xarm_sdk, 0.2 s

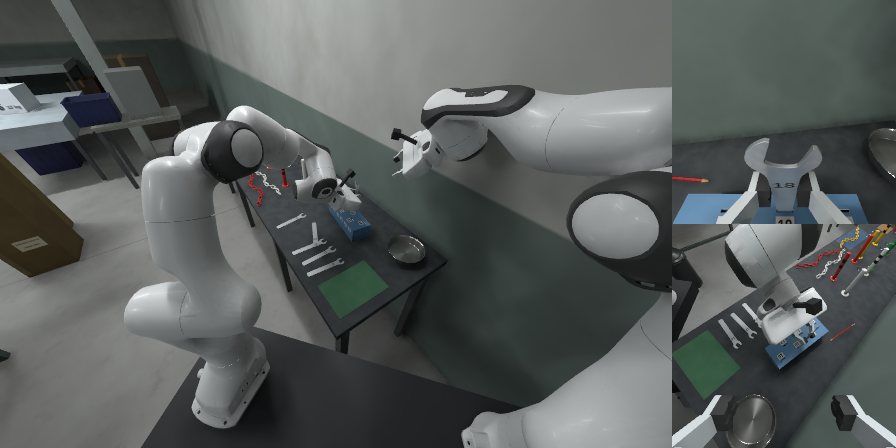R 644 9 365, 3 69 -72, 99 6 11, 80. L 724 155 171, 62 -71 -34, -75 -66 -1, 19. Camera -84 22 741, 71 20 -68, 27 -96 0
right.set_servo_cartesian([643.5, 9.5, 365.1, 171.5, -43.0, 99.5])
right.set_gripper_position(850)
left.set_servo_cartesian([723.9, 155.2, 170.7, -179.1, -70.3, -49.7])
left.set_gripper_position(205)

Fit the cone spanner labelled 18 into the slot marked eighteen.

left.set_servo_cartesian([723.2, 155.1, 160.2, -179.2, -70.3, -49.6])
left.set_gripper_position(2)
